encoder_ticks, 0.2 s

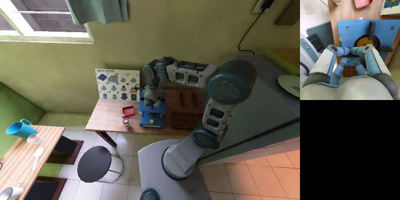R joints 65 -103 6 109 0 65 98, 397 58 227, 0 0 -100, 51 -86 0, 13, tips 0 -15 157, 16 0 156, 0 17 157, -19 0 157. Torso joints 484. Base. Head -11 52. Camera 13 149 772, 60 -12 -79, -19 -98 0
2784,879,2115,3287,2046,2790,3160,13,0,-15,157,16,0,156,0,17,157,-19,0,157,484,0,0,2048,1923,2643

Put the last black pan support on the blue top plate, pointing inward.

2787,875,2122,3298,2047,2772,3178,0,0,-4,152,2,-1,148,-2,0,148,-2,-1,148,484,0,0,2048,1924,2642
